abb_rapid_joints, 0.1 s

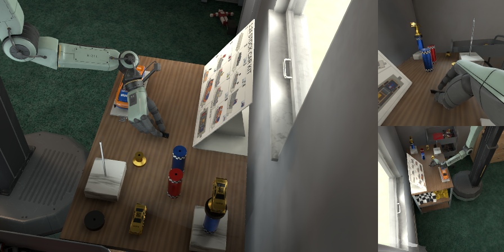R joints -20 3 76 -59 -72 143, 598 -24 799, 65 -14 -74, -9 -99 10, 2, tips 21 42 148, 21 73 150, 8 54 78, -13 50 70. Torso joints 734. Camera 760 -844 1850, -5 63 -77, 98 18 9
MoveAbsJ [-19.5,2.9,76.3,-59.4,-72.4,143.1], vmax, fine, tool0;
g_MoveTo 1.8;
Set_thumb [20.5,42.3,147.7];
Set_index [21.3,72.9,149.6];
Set_middle [8.1,53.6,78.5];
Set_ring [-13.3,50.2,70.3];
Set_torso [733.9];

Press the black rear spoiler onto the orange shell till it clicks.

MoveAbsJ [-19.6,3.0,76.1,-59.4,-72.4,143.1], vmax, fine, tool0;
g_MoveTo 12.8;
Set_thumb [18.5,31.3,148.7];
Set_index [20.8,75.2,149.7];
Set_middle [8.1,52.6,82.5];
Set_ring [-13.3,49.2,77.3];
